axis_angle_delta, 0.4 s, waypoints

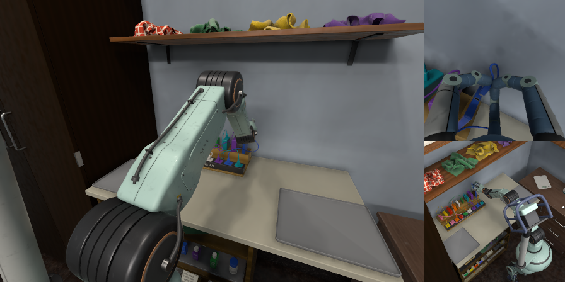R 835 4 208, 97 14 -19, 15 -99 1, 3, tips 0 -13 133, 3 3 132, -9 6 132. Base. Camera -150 -185 551, 85 35 -40, 38 -93 0

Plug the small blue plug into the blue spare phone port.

position: -0.5 0.2 -0.4; gripper: 0.0; thumb: 0.0 0.3 -0.2; index: -0.3 -0.3 -0.3; middle: 0.3 -0.2 -0.3
base: 0.0 0.0 0.0
